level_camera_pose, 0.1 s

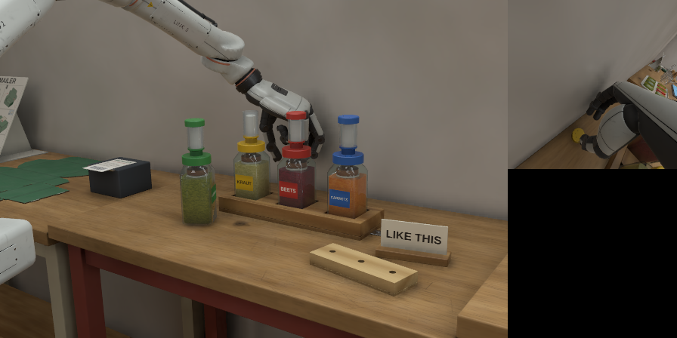R 81 299 1354, 7 98 19, 98 -3 -19, 48, tips 22 32 176, 34 101 178, 9 101 178, -14 57 94, -30 55 85. Base. Camera 393, -1 24 97, 100 3 0
R520575588507598519598497481048t500500500i500500500m500500500r500500500l500500500 B500500500

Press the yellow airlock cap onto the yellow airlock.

R520584590508598518595498468048
